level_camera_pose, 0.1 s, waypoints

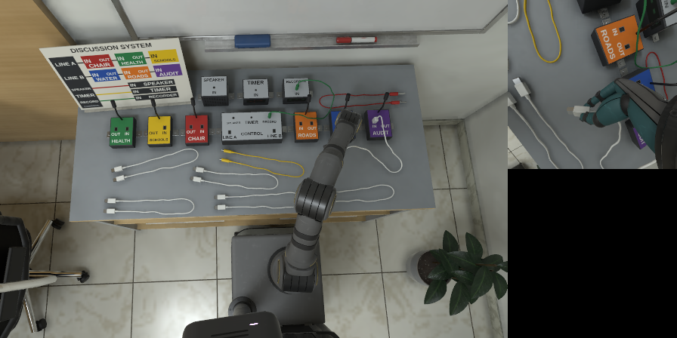R 311 1198 322, 29 71 -64, -22 70 68, 2, tips 13 27 105, 17 47 107, 5 38 53. Base. Camera 1280, 2 97 23, 100 -2 0
R578799331529571436478570568002t500500500i500500500m500500500 B500500500

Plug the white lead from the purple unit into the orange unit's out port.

R574797337558569457482563576000t504515495i499483493
